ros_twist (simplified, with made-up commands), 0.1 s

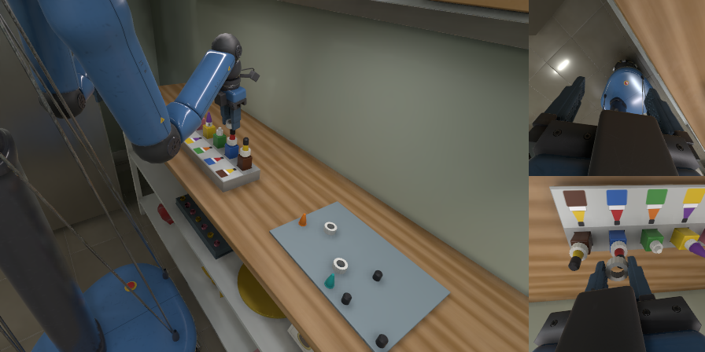R 465 -13 170, 14 7 -99, -16 99 5, 33. L 227 449 116, 2 4 -100, 66 -75 -1, 94. Base. Camera 9 -704 555, 55 61 -57, 78 -61 10

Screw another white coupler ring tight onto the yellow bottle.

right_twist: {linear: {x: 0.022, y: 0.242, z: -0.016}, angular: {x: -0.11, y: 0.18, z: 0.54}}
right_gripper: {position: 0.027}
left_twist: {linear: {x: 0.000, y: 0.000, z: 0.000}, angular: {x: 0.00, y: 0.00, z: 0.00}}
left_gripper: {position: 0.094}
cmd_vel: {linear: {x: 0.000, y: 0.000}, angular: {z: 0.00}}
